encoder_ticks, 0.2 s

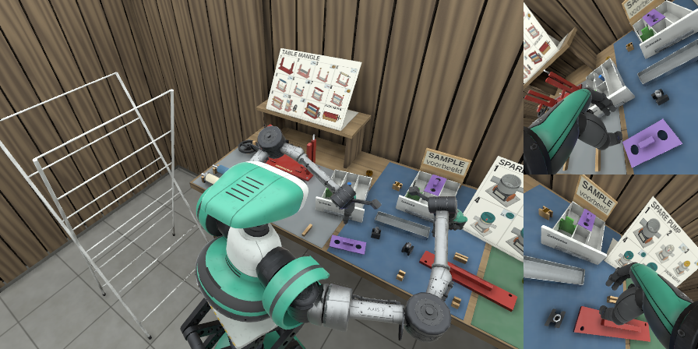R joints 109 55 -81 89 -108 74 -145, 644 -272 128, 0 0 -100, 100 0 0, 40, tips 15 19 125, 24 74 125, 6 74 125, -10 40 66, -22 39 59. L joints 132 12 -100 106 86 -101 124, 455 -24 118, 1 1 -100, -82 -57 -2, 40, tips 15 -19 125, 23 -74 126, 7 -74 126, -10 -41 66, -22 -39 60. Torso joints 171. Base. Camera -231 -565 1022, 40 66 -63, 82 -57 -7
3286,2674,1124,3063,823,2885,400,40,15,19,125,24,74,125,6,74,125,-10,40,66,-22,39,59,3552,2180,913,3255,3028,894,3454,40,15,-19,125,23,-74,126,7,-74,126,-10,-41,66,-22,-39,60,171,0,0,2048

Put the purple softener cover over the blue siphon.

3288,2672,1125,3061,823,2886,400,40,15,19,125,24,73,125,6,74,125,-10,41,65,-21,39,60,3542,2111,914,3235,3042,899,3507,40,15,-19,125,23,-74,126,7,-74,126,-10,-41,66,-21,-39,60,170,0,0,2048
